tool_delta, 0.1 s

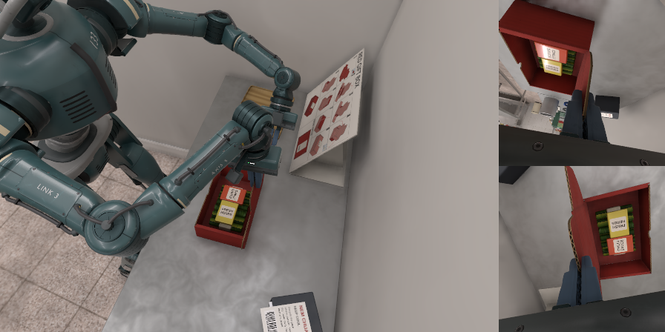R 47 639 399, 10 99 -3, -96 10 25, 2. L 97 738 578, -19 74 -65, 97 3 -26, 2. Base. Camera 1658, 4 82 57, 100 -5 0

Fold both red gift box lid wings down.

R501503501510500500498 L500500500500500500499 B500500500
